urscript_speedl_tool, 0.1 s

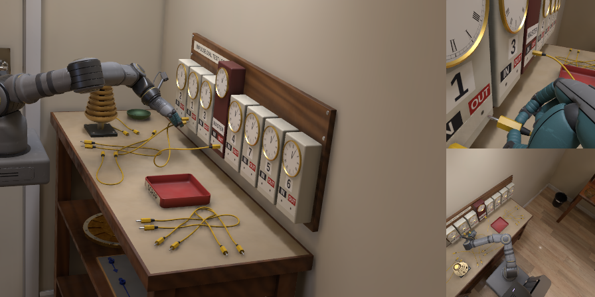R -70 658 2065, 60 76 25, 39 0 -92, 2, tips 15 26 91, 16 44 92, 5 38 52. Base. Camera 760, 3 33 94, 100 -9 0

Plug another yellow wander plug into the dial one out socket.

speedl(in_tool([0.005, 0.007, 0.006, 0.00, 0.00, 0.00]), a=5)
rq_move(255)
set_thumb([-0.001, -0.010, 0.001])
set_index([-0.001, 0.010, 0.011])
set_middle([0.000, 0.000, 0.000])
set_base([0.000, 0.000, 0.00])
